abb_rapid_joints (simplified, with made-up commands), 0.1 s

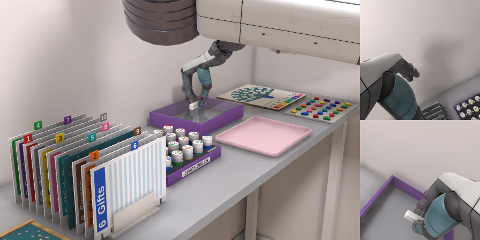R joints 104 46 -83 73 59 -54 41, 948 -352 873, 0 0 -100, 100 -8 0, 9, tips 21 40 153, 30 69 155, 6 71 154. L joints 122 24 -55 85 58 -105 47, 832 65 1325, 0 0 -100, -100 0 0, 119, tips 22 14 152, 30 -130 154, 6 -130 154. Torso joints 429. Camera 145 890 1325, 54 -78 -33, -82 -57 0
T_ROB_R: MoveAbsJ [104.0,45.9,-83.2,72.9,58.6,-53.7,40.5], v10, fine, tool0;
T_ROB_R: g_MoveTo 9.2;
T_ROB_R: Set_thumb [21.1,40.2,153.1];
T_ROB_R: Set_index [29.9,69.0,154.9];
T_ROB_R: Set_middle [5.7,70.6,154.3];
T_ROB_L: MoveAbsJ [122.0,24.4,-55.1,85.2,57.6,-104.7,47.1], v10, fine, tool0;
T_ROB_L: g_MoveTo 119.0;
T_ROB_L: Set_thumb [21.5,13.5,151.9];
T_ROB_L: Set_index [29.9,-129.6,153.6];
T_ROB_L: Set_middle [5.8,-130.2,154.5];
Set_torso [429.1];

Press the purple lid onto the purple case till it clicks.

T_ROB_R: MoveAbsJ [107.0,46.6,-83.7,74.2,60.5,-56.0,40.0], v200, fine, tool0;
T_ROB_R: g_MoveTo 0.0;
T_ROB_R: Set_thumb [22.6,55.1,149.2];
T_ROB_R: Set_index [29.9,57.8,151.0];
T_ROB_R: Set_middle [5.9,66.1,152.5];
T_ROB_L: MoveAbsJ [122.1,24.5,-55.0,85.2,57.7,-104.8,47.1], v10, fine, tool0;
